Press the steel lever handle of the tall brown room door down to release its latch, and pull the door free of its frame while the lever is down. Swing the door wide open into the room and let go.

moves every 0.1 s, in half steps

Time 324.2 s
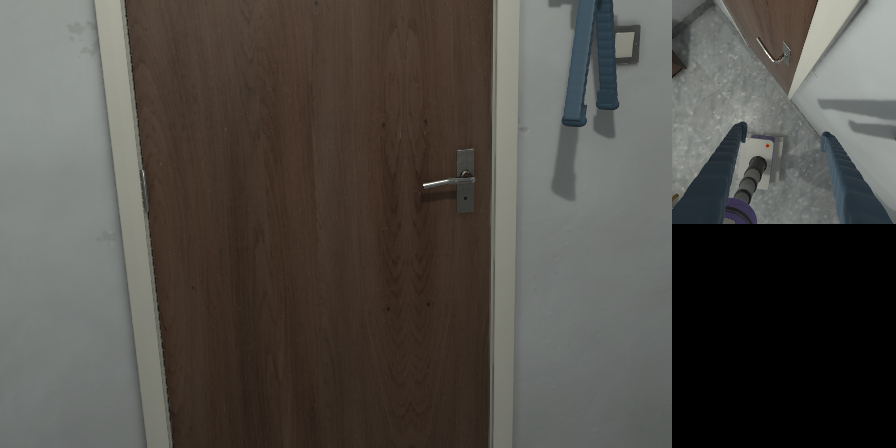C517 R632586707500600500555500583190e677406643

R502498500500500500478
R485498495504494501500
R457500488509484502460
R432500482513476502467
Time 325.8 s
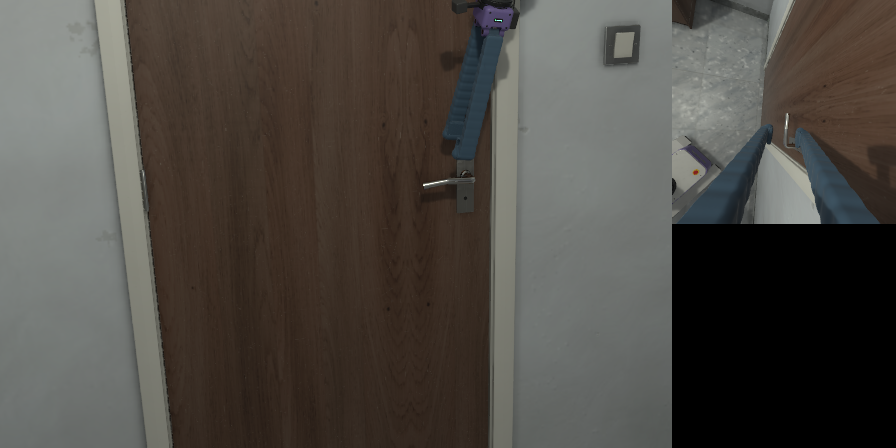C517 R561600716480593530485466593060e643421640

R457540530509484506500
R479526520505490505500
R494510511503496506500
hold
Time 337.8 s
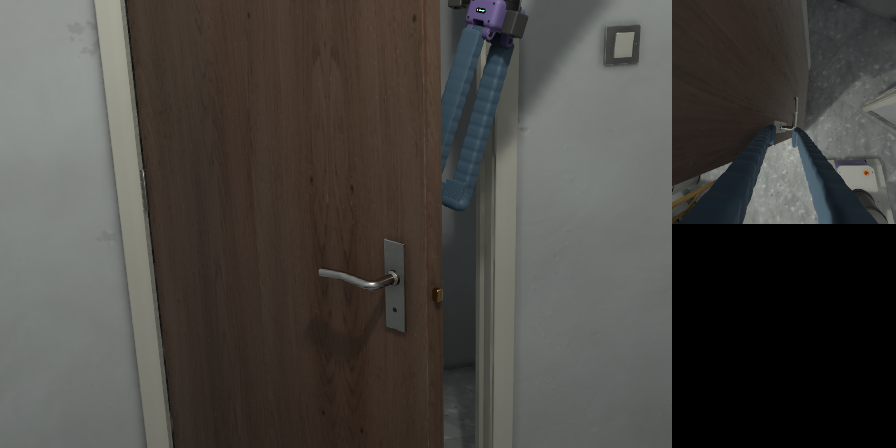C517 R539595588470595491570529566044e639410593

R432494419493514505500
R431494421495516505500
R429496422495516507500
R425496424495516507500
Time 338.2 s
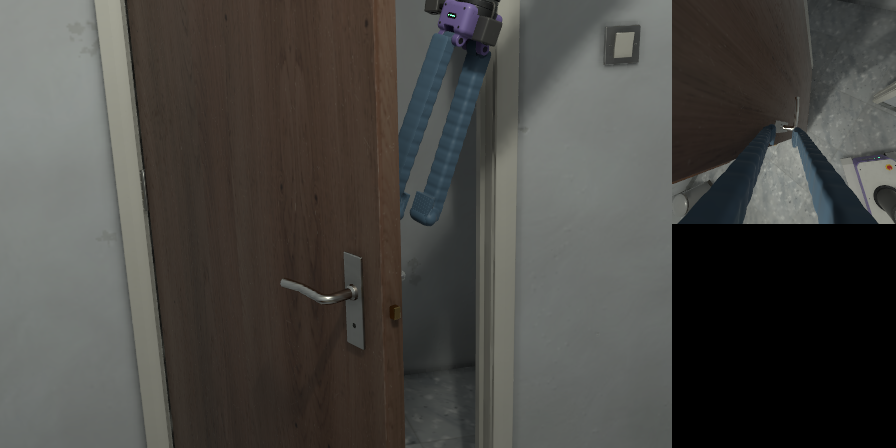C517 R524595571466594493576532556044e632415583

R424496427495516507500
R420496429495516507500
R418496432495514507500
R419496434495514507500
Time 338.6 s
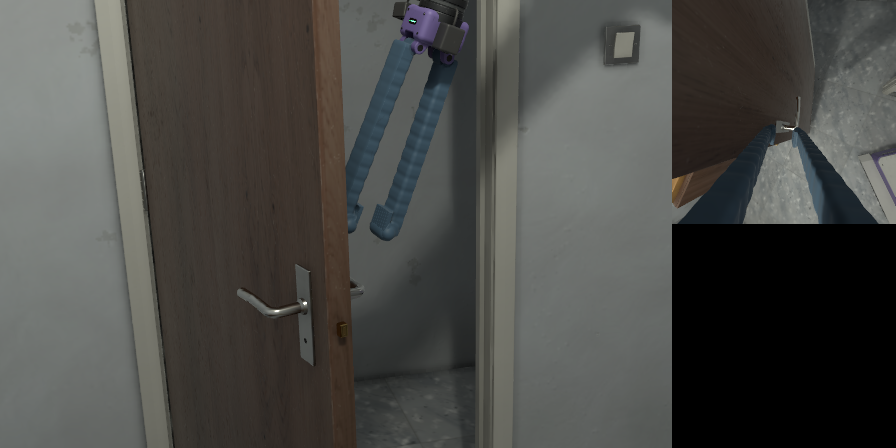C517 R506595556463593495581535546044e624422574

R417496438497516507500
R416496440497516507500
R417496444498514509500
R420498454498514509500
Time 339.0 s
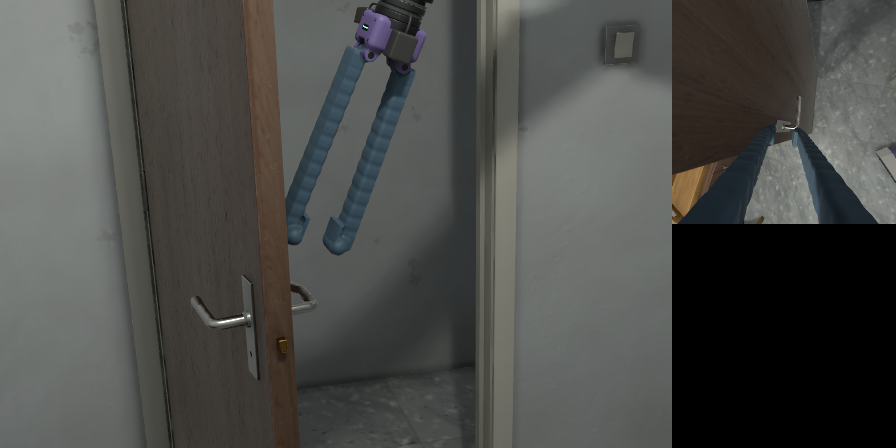C517 R488595543460592498585537536044e616432565

R425496459498512509500
R430496462497512507500
R435498467497512507500
R438498473499510508500
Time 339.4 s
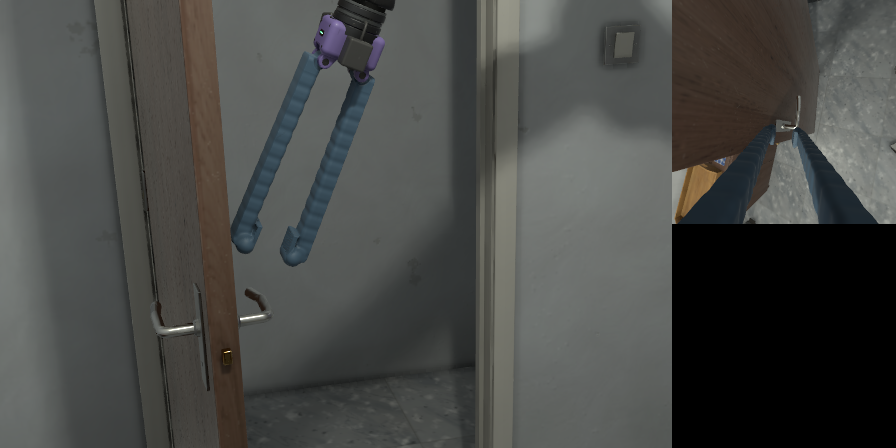C517 R473595535458591501588540527044e608442558

R445496476499508508500
R451496478499508506500
R456496482499508506500
R458496483499506504500
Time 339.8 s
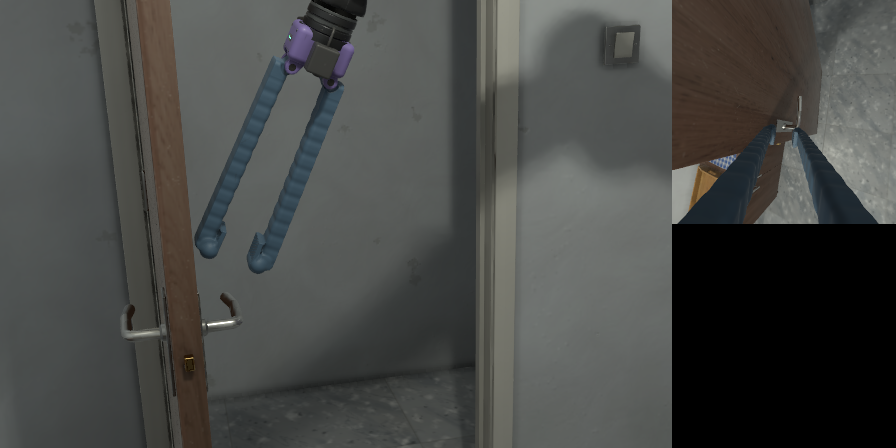C517 R463595531456590503588542522044e602451554

R465496486499504504500
R472496489501504504500
R480498491501504504500
R482496493
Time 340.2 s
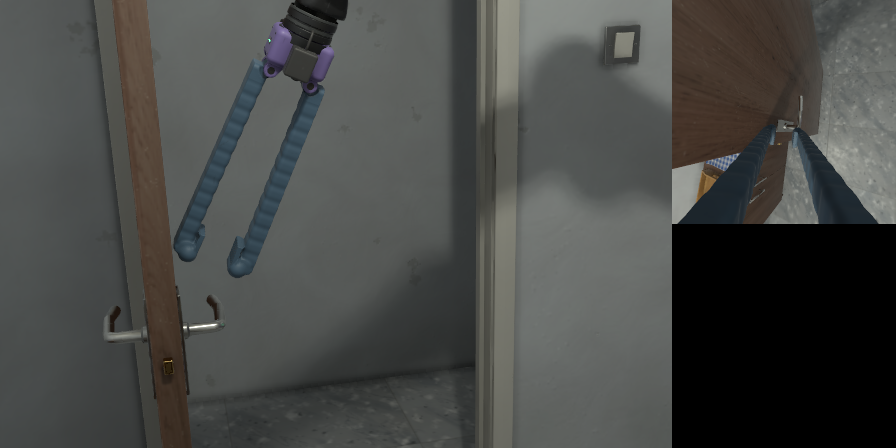C517 R457595528456590505588543519044e599457552

hold
hold
R502496498
hold
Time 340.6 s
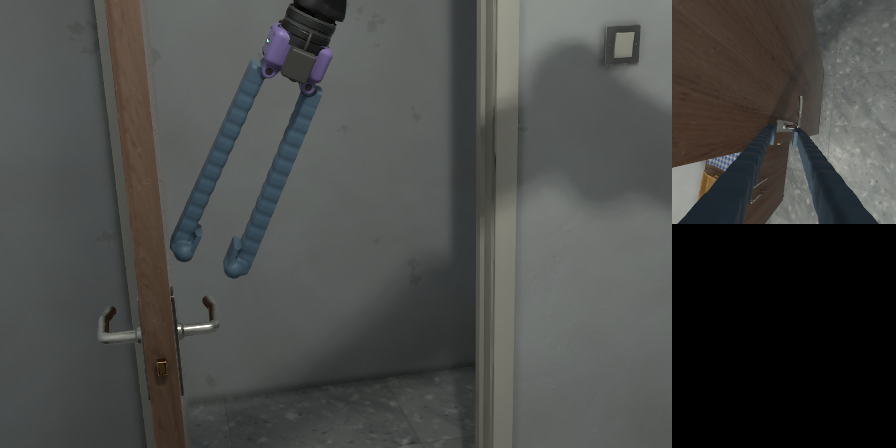C517 R456595528455589504588544519044e599458552

hold
hold
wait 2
R500498498
hold
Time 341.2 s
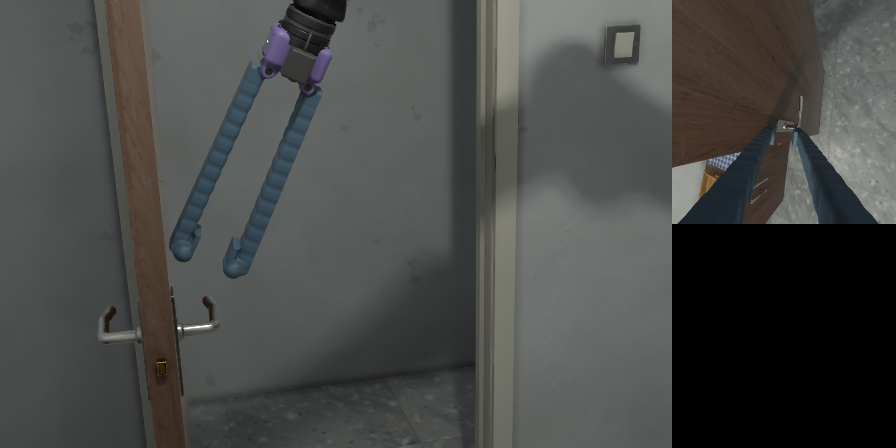C517 R456595528455589504588544519044e599458551

hold
hold
R534494506500502498500
R567492512501502494500
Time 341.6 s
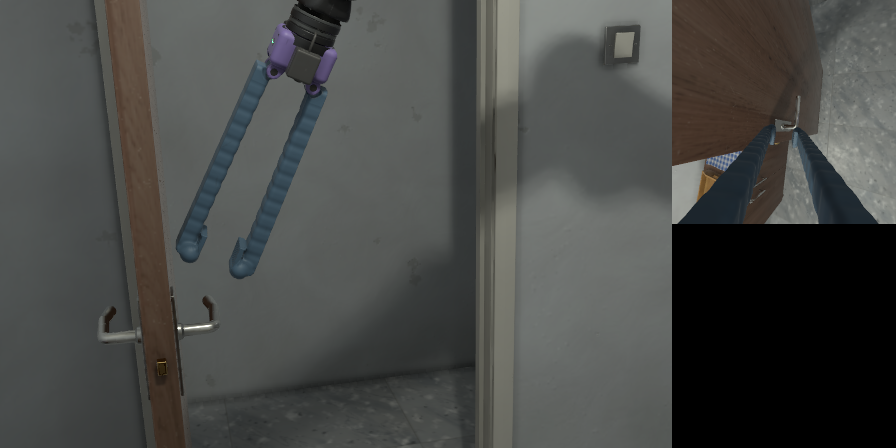C517 R460595529456590505589543518044e600456552

R588488514502500491500
R594490515502500489512
R597494517503500485500
R597492519503500485540
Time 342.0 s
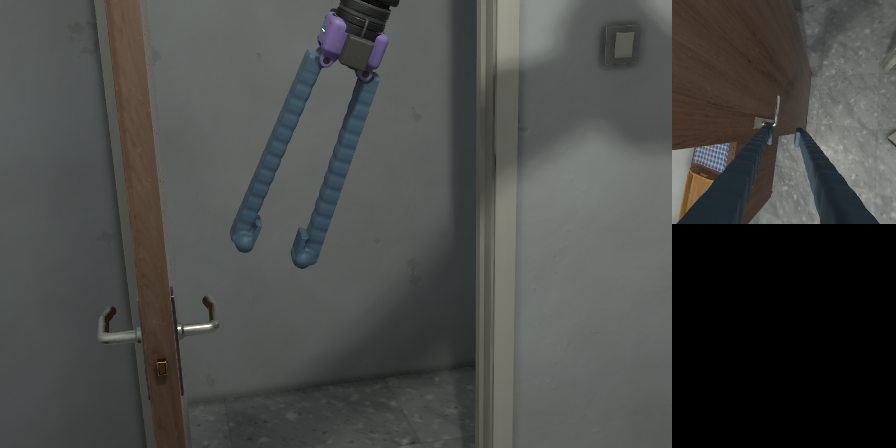C517 R480594533461592506591537520061e609443553

R597490517501500486500
R592492516501502486528
R578494514503502485500
R559496512
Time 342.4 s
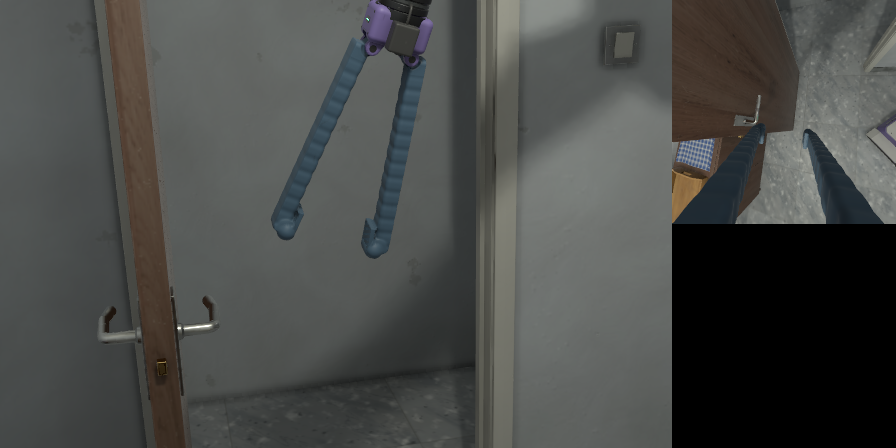C517 R498593537468594507593531520100e617433555

R531496504502500491500
R513496502
hold
hold
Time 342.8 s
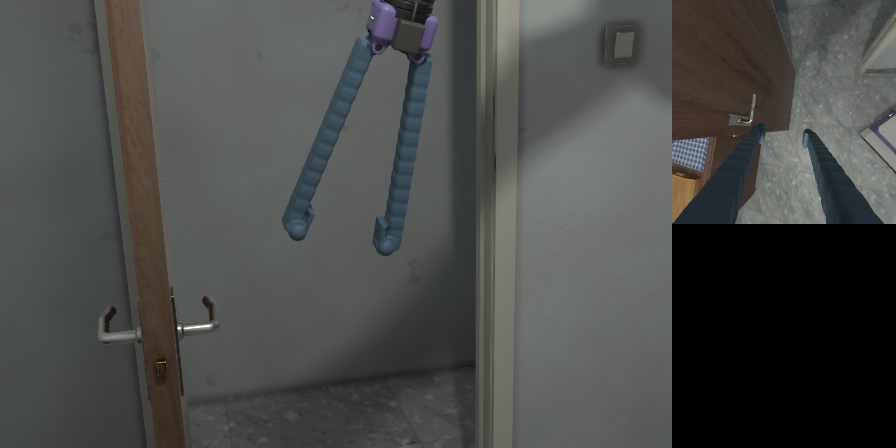C517 R500593537470595508594528520100e618432555

hold
hold
hold
hold
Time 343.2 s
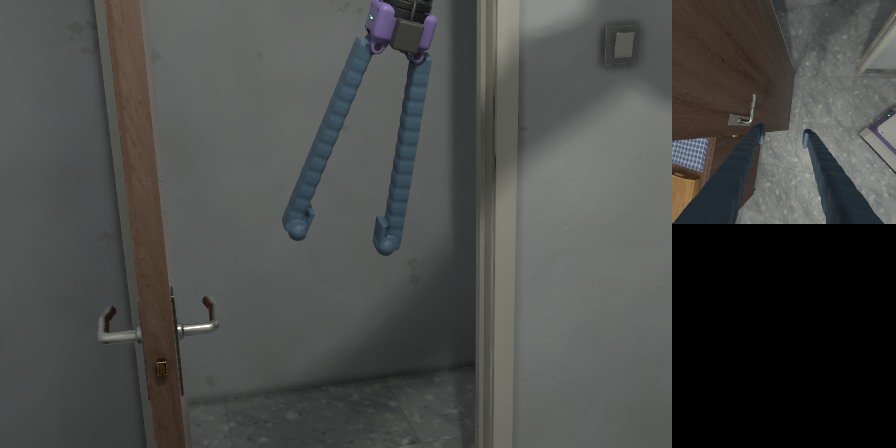C517 R500593537471595508594527520100e617432555

hold
hold
hold
hold
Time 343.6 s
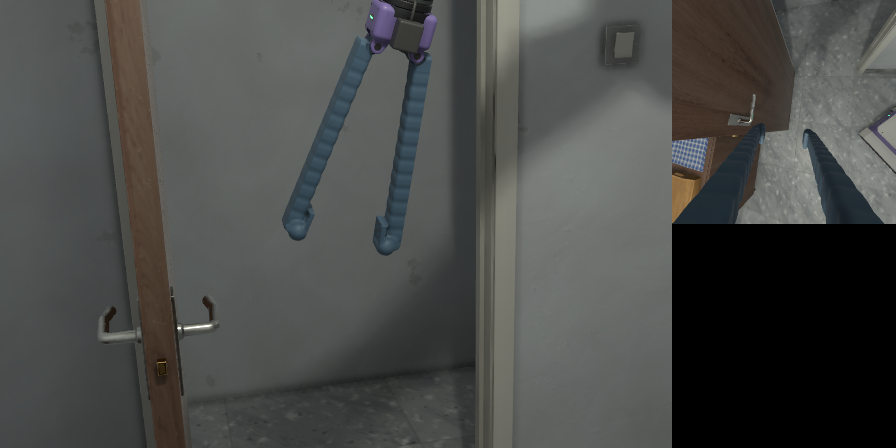C517 R500593537470595508594527520100e617432555

hold
hold
hold
hold
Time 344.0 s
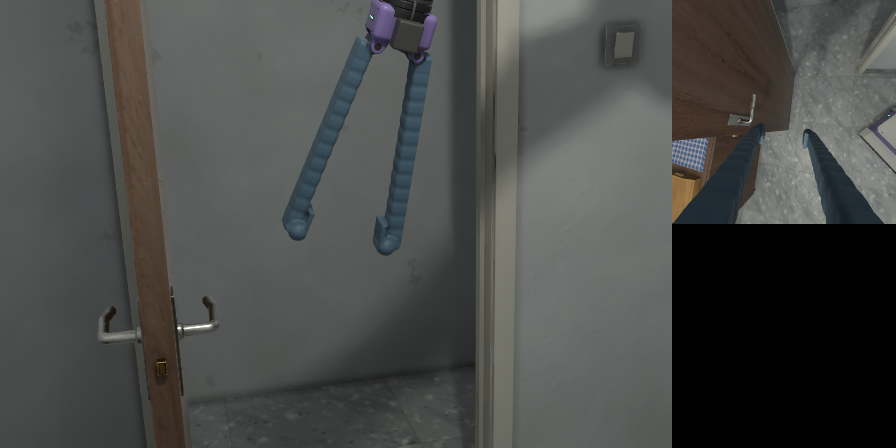C517 R500593537470595508594527520100e617432555

done
